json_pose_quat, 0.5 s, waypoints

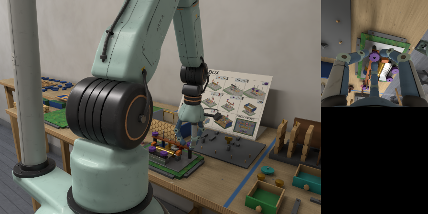R 413 79 77, -1 0 -100, -96 28 1, 31, tips 0 -24 147, 20 12 146, -20 11 146. Base. Camera -289 -337 466, 75 59 -30, 62 -78 1
{"arm": {"position": [0.413, 0.079, 0.077], "rotation": [0.001, 0.602, -0.799, -0.003], "gripper": 0.031, "thumb": [0.000, -0.024, 0.147], "index": [0.020, 0.012, 0.146], "middle": [-0.020, 0.011, 0.146]}, "base": [0.000, 0.000, 0.000]}

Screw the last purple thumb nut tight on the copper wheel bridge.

{"arm": {"rotation": [0.001, 0.605, -0.796, -0.003], "gripper": 0.022, "thumb": [0.000, -0.019, 0.147], "index": [0.016, 0.010, 0.146], "middle": [-0.016, 0.009, 0.146]}}
